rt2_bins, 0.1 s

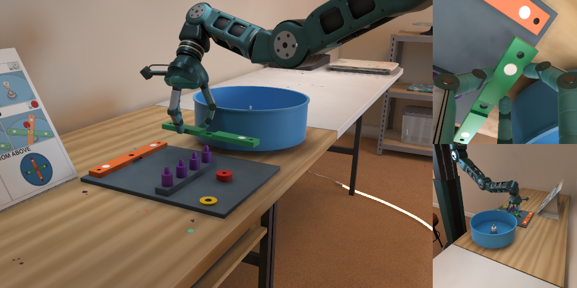R 627 -55 84, 2 -1 -100, 2 -100 1, 48, tips 0 -26 153, 31 18 153, -31 18 153. Base. Camera 50 788 370, 48 -82 -31, -86 -51 1

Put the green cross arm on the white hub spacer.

0 131 120 142 126 120 118 198 128 128 128 128 128 128 128 128 128 128 128 128
